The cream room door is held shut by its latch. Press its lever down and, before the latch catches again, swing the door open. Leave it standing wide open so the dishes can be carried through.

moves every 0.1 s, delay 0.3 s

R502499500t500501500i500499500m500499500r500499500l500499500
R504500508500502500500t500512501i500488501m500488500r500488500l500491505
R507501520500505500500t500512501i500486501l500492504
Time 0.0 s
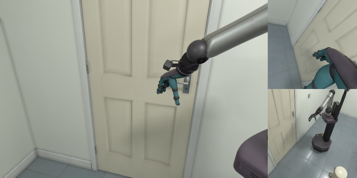C524 R535585422500600500451500587096t515488623i521606624m504606625r487607622l472604602e618485369

R511502537500509500500t500514501i500487500m500488500r500489500
R515503551501513500500t500513500i500488500m500488500r500488500l501489503
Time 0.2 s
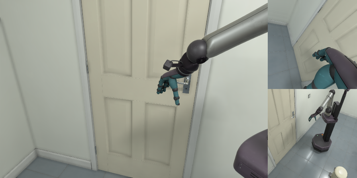C524 R535585422500600500451500587095t515492624i521601625m504603625r487603622l472602604e618485369

R518504561501515500500t500513500i500488500m500488500r500488500l500488502
R520504566501516501500t500505500i500495500m500489500r500489500l500495501
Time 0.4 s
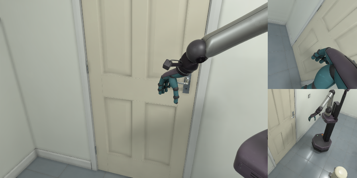C524 R536585427500600500455500589077t515501624i521591625m504594625r488594622l472594607e617485370

R521504569501517501500t500504500i500496500m500495500r500495500
R521504569501517501500t500503500m500500499r500497500l500499499
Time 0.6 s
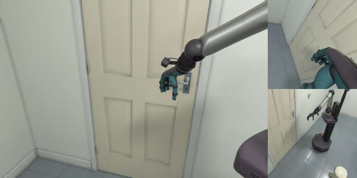C524 R538586437500600501462500593060t515510624i521583625m504586625r488586622l473586610e614485373

R521505569501518500500t501514498i500492499m500498499
R521505569502517500500t500503500i500498500m500498500
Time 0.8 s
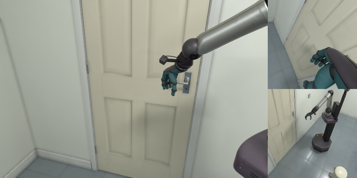C524 R541587448500600501471499596054t515511625i521581625m504581625r488581622l473585610e611486377

R521504569502517500500t500510499i500495500m500495500
R521504569502517500500t499494501i500504501m500500501
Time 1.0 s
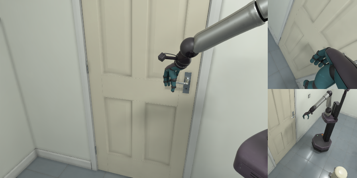C524 R544587460500600501481499598048t515516624i521578625m504581625r488580622l473583609e607488382

R521504569501518500500
R521504569501518500500i500504500
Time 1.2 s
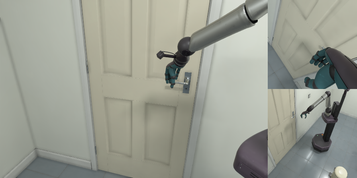C524 R547588471500600502490499600042t515520624i521576625m504578625r488580622l473582609e603490388

R521504568502517500500
R520504566502516501500
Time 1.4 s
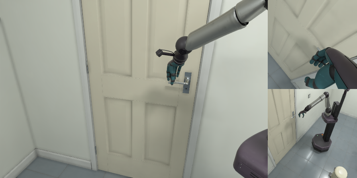C524 R549589483500600502500498600047t515517624i521578626m504579626r488580622l473582609e599493394

R518504559502514500500
R515503549501512500500
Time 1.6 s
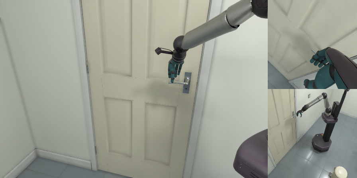C524 R552590492501600502508498600050t515515625i521579626m504579626r488580622l473582609e598495397

R510502533501509500500
R506500518
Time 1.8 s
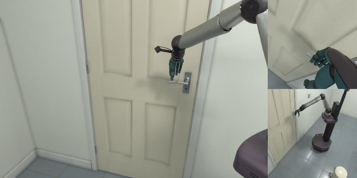C524 R555591505501600503519497598050t514515625i521579625m504579626r488580622l473582609e594502407

hold
hold
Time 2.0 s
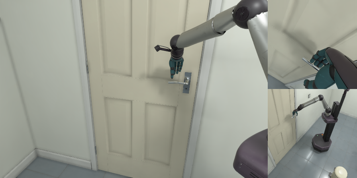C524 R557591512501600503525497597050t514515625i521579625m504579626r488580622l473582609e592506412

hold
hold
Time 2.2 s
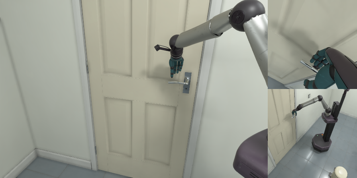C524 R557591514501600503527497596050t514515625i521579625m504579626r488580622l473582609e592507413

hold
hold
R502499499
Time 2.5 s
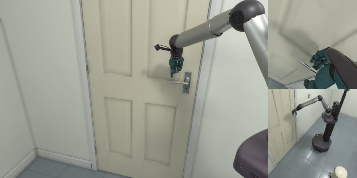C524 R557591514501600504527496596050t514515625i521579625m504579626r488580622l473582609e592507413

hold
hold
R502499499
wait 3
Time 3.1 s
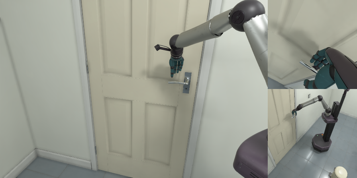C524 R557591514501600504527496596050t514515625i521579625m504579626r488580622l473582609e592507413

R505508509
R510518519
R514532526
R514541525e500526529
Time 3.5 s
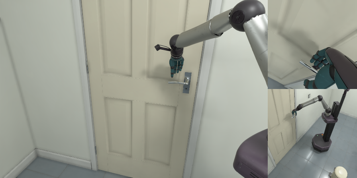C524 R557591514501600504527496596050t514514625i521579625m504579626r488580622l473582609e592507413

R510546516e497525524
R506547508e494523519
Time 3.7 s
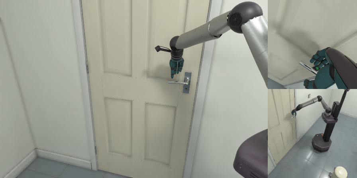C524 R559595518501600504527496596050t514514625i521579625m504579626r488580622l473582609e592508415

R502550500499500499500e486524514
R502553496499500496500e481527512
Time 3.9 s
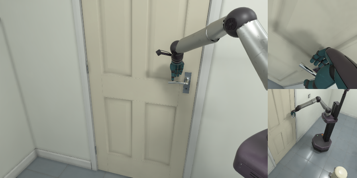C524 R561604523501600503527496596050t514514625i521579625m504579626r488580622l473582609e591514421

R504552494497500490500
R508547495495500484500
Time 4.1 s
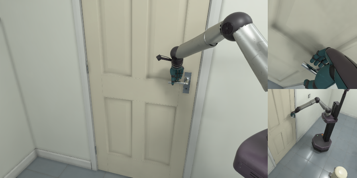C524 R562610523501600503527497596050t514514625i521579625m504579626r488580622l473582609e591516423

R512537495493500479500
R515529494493500476500
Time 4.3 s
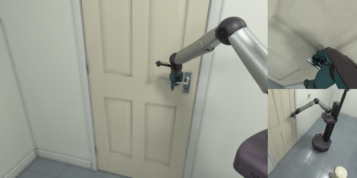C524 R562618523504600502527497596050t514514625i521579625m504579626r488580622l473582609e588520425

R517522494493500475500l500499500
R518518493492500475500
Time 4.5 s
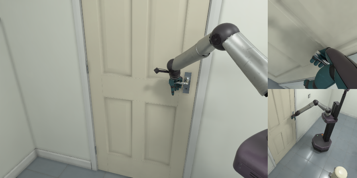C524 R563626522513599499527497596050t514514625i521579625m504579626r488580622l473582609e584525426

R519515493492500476500
R519513493492500477500
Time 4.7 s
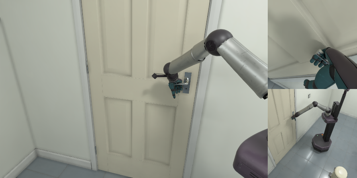C524 R566630521527596496526497597050t515514625i521579625m504579626r488580622l473582609e581531428

R516510491494501481500
R512508488495502485500
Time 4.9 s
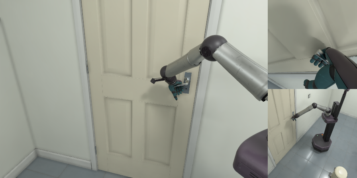C524 R570633520543590491525497597050t515514625i521579625m504579626r488580622l473582609e576539429

R504505480497503491500
R495503472499505496500
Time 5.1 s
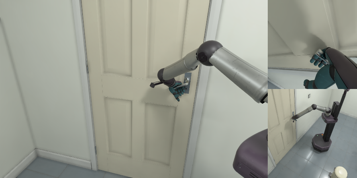C524 R572634519552585489525497597050t515514625i521579625m504579626r488580622l473582609e575541429

R485501462501507502500l499500501
R477499455503509506500
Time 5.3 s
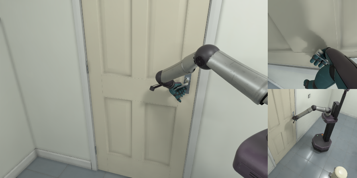C524 R574635517560579486526498597050t515514625i521579625m504579626r488580622l473582609e572546429

R469497450504510510500
R463496446505511512500
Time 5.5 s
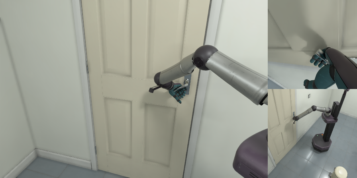C524 R573635514560578484528498596050t515514625i521579625m504579626r488580622l473582609e571546428

R458495445507512514500l501500500e489474474
R454493445508513515500
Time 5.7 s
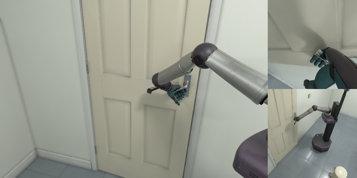C524 R568635506557580483532497595050t515514625i521579625m504579626r488580622l472582610e569543425

R450492447509513517500l501500499
R447490449511513518500
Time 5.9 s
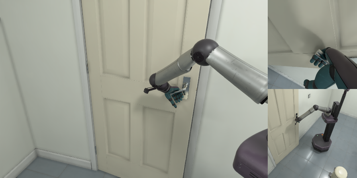C524 R562635498550584482538497592050t515514625i521579625m504579626r488580622l472582610e567539421

R446488452512512519500
R445487454513512519500
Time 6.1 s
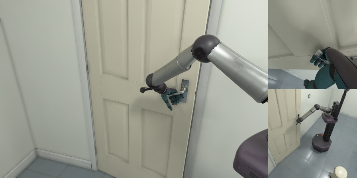C524 R552633487540590483546496589050t515514625i521579625m504579626r488580622l473582610e564532414

R443485455513513519500
R442485456514513518500l500499500
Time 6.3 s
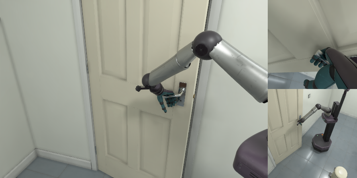C524 R543632479529595487553496585050t515514625i521579625m504579626r488580622l473582609e562529408

R441487456512513514500
R441488456509513510500e481508474
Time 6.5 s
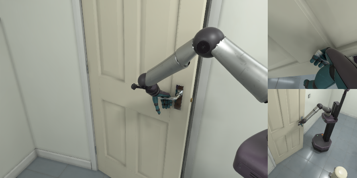C524 R536630474520597491557496582050t515514625i521579625m504579626r488580622l473582609e562527405

R441489457505513506500e479518481
R442486458503513503500e478525486
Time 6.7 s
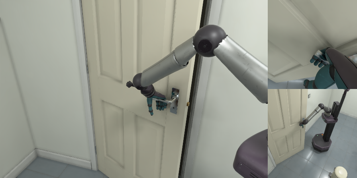C524 R524627465508600498565496576050t515514625i521579625m504579626r488580622l473582609e558524396

R446478462501512501500
R452468468500511500500
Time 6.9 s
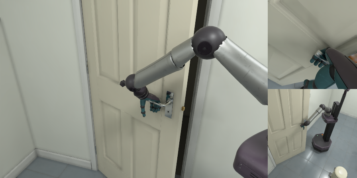C524 R516626459504600501569496572050t515514625i521579625m504579626r488580622l473582609e557525394

R462459475500508500500
R472456482500506500500
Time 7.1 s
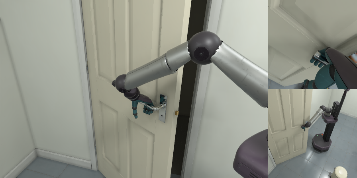C524 R504623451503600503575496565050t515514625i521579625m504579626r488580622l473582609e552531390

R482457488500504500500
R490461493
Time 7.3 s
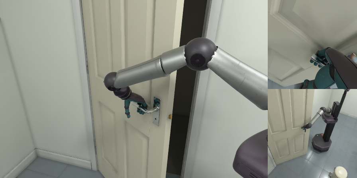C524 R497617446503600503579496561050t515514625i521579625m504579626r488580622l473582609e549534389

R497473498
Rm500504500
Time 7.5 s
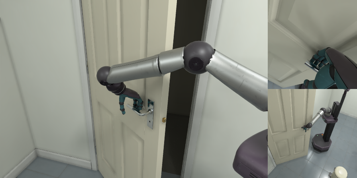C524 R492610443503600503581496559049t515514625i521579625m504577626r488580622l473582609e548536388

hold
R502498500m500503499
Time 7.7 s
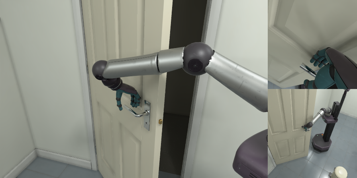C524 R491604442503600503581496558049t515514625i521579625m504577626r488580622l473582609e548535387

Rm500501500
Rm500499500
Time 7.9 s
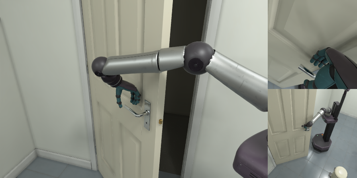C524 R491603442503600503581496558050t515514625i521579625m504580626r488580622l473582609e549535387

R503497494500499501500t500512500i500488500m500488500r500488500l500487500
R506492483502498501500m500488500
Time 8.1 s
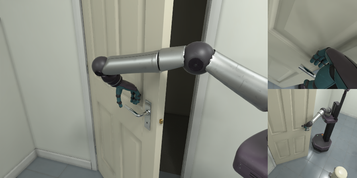C524 R491603442503600503581496558051t515514625i521579625m504581625r488580622l473582609e549535388

R510486469504495502500t500512500i500487500m500488500r500487500l500488500
R515480455506493502500t500507500i500494500m500493500r500494500
R520477446507491503500i500494500m500495500r500494500l500495500
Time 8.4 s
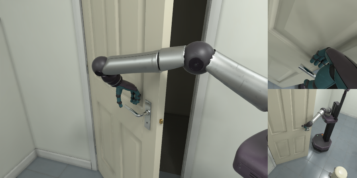C524 R491603442503600502581496558045t515517625i521577626m504577625r488577622l472578609e549535387

R525476442507490503500i500498500m500498500l500497500
R530477441507489503500t501508497i500494498m500497499e540448460
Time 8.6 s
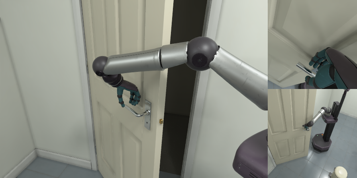C524 R492602438502600504580496560027t515526625i521567626m504568625r488568622l472569609e550530384

R535477443508489504500t500502500i500498500m500499500e546451464
R542477449509488505500t501508498i500496499m500498499
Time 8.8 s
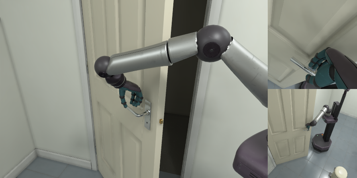C524 R496597428499600509576495565020t515529625i521563626m504564625r488563622l472565609e558516373

R550478457510487506500t501512496i500494498m500497499
R558478471510486507500t500498500i500502500m500499500
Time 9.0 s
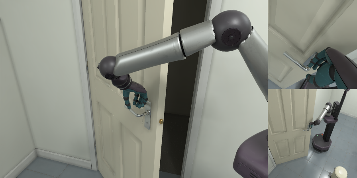C524 R501593419496599513572494569014t515533624i521560625m504563625r488562622l472564609e565507367

R564480486510485507500
R566481504510485508500t499492503
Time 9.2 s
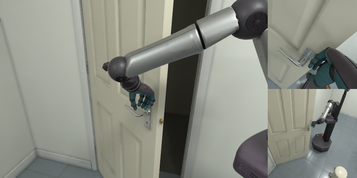C524 R506591412493598517569493572012t515534624i521560625m504562625r488562622l472564609e570503364

R564482518510485509500
R559482531510485509500
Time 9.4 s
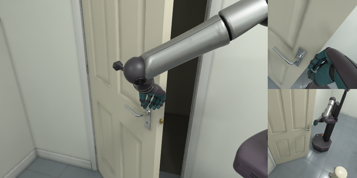C524 R517586406486596523561491578007t516537622i521558624m504561625r488562622l472564609e588493360

R552481541511485510500
R542480549511485510500
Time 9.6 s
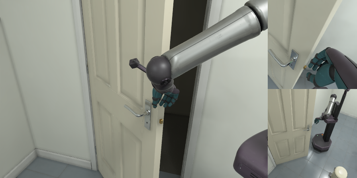C524 R527583407479594526555489583014t515532624i521561625m504561625r488562622l472564609e601488361

R530478554511484511500
R517476554510483511500
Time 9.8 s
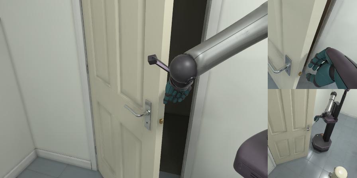C524 R536580413471591529548487587014t515532625i521561625m504561625r488562622l472564609e613485363

R504475551510483511500
R494477541508484509500
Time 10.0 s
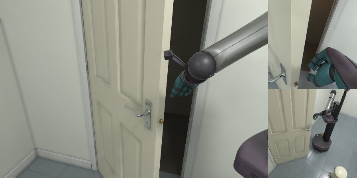C524 R541577419465588532543485589014t515532625i521561625m504561625r488562622l472564609e619484364

R486481530507487507500
R485486518505490505500
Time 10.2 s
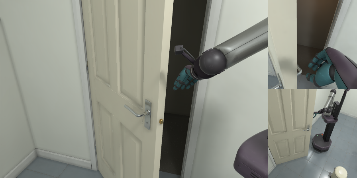C524 R544572431454583532533482593014t515532625i521561625m504561625r488562622l472564609e629484364

R489492509
hold
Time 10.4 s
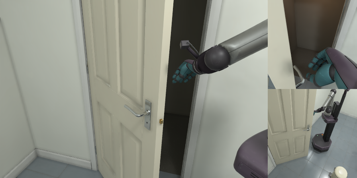C524 R542569437447579531525480595014t515532625i521561625m504561625r488562622l472564609e630484364

hold
hold
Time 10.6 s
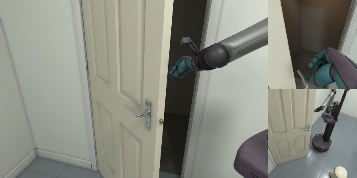C524 R539566440443577530521478595014t515532625i521561625m504561625r488562622l472564609e629484364

hold
hold
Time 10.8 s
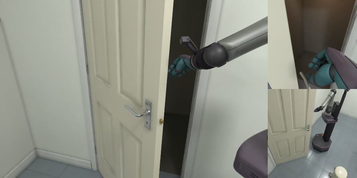C524 R538566440443576530520477595014t515532625i521561625m504561625r488562622l472564609e629484364

hold
R501499501
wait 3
